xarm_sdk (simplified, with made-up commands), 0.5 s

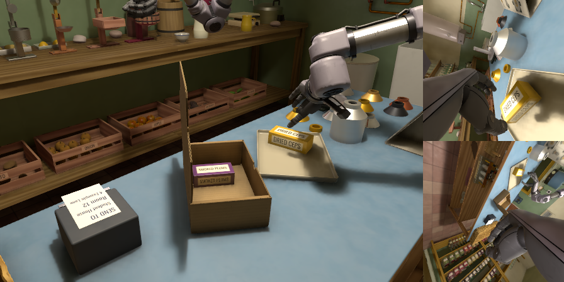R 515 -215 352, 92 33 -19, -38 78 -49, 10, tips 15 35 124, 21 59 126, 5 60 125, -12 60 122, -31 61 110. L 182 285 105, 23 -51 -83, 85 53 -9, 66, tips 15 -6 124, 24 -87 126, 5 -87 125, -14 -88 122, -37 -87 109. Base. Camera 760 945 471, -38 -80 -46, -90 43 0
right.set_servo_cartesian([515.2, -214.9, 351.7, -111.4, 57.9, -88.8])
right.set_gripper_position(86)
right.move_thumb(15.2, 34.6, 124.4)
right.move_index(21.5, 59.1, 125.8)
right.move_middle(5.0, 59.6, 125.4)
right.move_ring(-11.9, 59.6, 121.9)
right.move_little(-31.0, 61.2, 109.6)
left.set_servo_cartesian([181.9, 284.8, 105.0, -173.8, 33.7, 125.3])
left.set_gripper_position(582)
left.move_thumb(15.0, -6.2, 124.3)
left.move_index(24.1, -86.8, 125.7)
left.move_middle(5.0, -87.2, 125.3)
left.move_ring(-14.4, -87.5, 121.7)
left.move_little(-36.5, -87.4, 109.3)
base.move(0.0, 0.0, 0.0)

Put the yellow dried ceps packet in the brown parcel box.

right.set_servo_cartesian([515.1, -215.4, 351.9, -111.4, 57.9, -88.8])
right.set_gripper_position(87)
right.move_thumb(15.3, 34.7, 124.4)
right.move_index(21.6, 59.1, 125.8)
right.move_middle(5.0, 59.7, 125.4)
right.move_ring(-12.2, 59.5, 122.0)
left.set_servo_cartesian([167.7, 274.9, 82.0, -173.0, 34.1, 124.0])
left.move_thumb(15.2, -6.1, 124.3)
left.move_index(24.2, -87.4, 125.7)
left.move_middle(5.0, -87.8, 125.3)
left.move_ring(-14.1, -88.2, 121.6)
left.move_little(-36.8, -87.2, 109.3)
